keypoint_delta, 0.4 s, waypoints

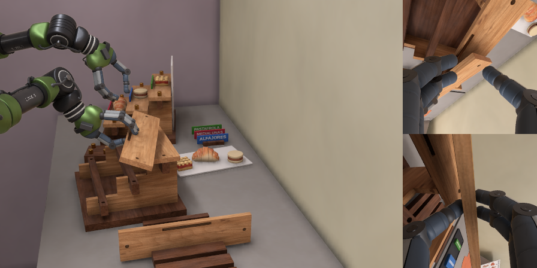R -189 513 1291, 94 33 2, 33 -94 0, 8, tips 0 -13 144, 12 13 146, -12 13 146. L -242 447 1461, 43 89 -12, 70 -25 67, 30, tips 0 24 145, 12 -23 147, -12 -23 147. Base. Camera 753, 0 37 93, 100 0 0

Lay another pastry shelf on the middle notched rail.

R425560536509449555496463556t500518492i500482492m500482492 L502500499501499504494501499t500500500i500500500m500500500 B500500500
